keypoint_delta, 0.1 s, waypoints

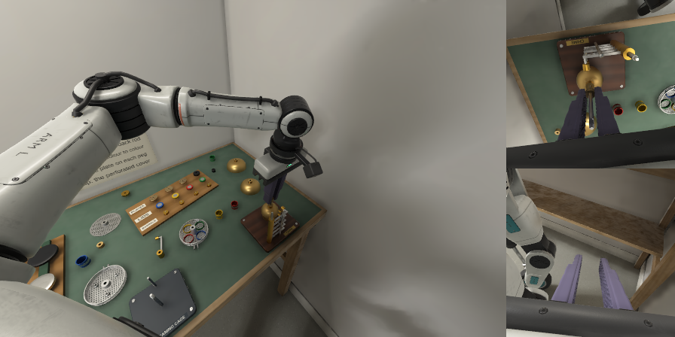R 213 658 19, -78 46 44, 49 0 87, 30. L 51 394 349, -10 99 12, -78 0 -63, 15. Base. Camera 1361, 0 64 77, 100 0 0

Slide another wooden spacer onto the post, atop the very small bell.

R499499500 L500518499511500511489500493 B500500500
